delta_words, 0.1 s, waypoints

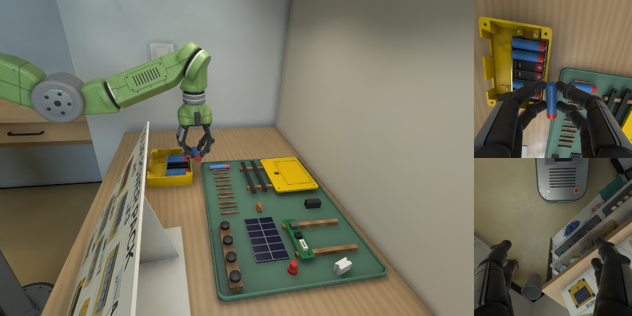R -445 275 115, 0 100 0, 54 0 84, 126, tips 18 -74 147, 18 74 147, -18 74 147, -18 -74 147. L -106 358 678, 0 100 4, 95 -1 31, 13, tips 19 11 147, 18 -18 147, -18 -16 146, -18 13 146. Base. Camera 1237, 2 49 87, 100 -5 0

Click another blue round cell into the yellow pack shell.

R right 0 tipaway 0 L left 28 down 5 away 7 tipnear 2 ccw 32 close 13t500487494i500519493m500515494r500485494 B500500500
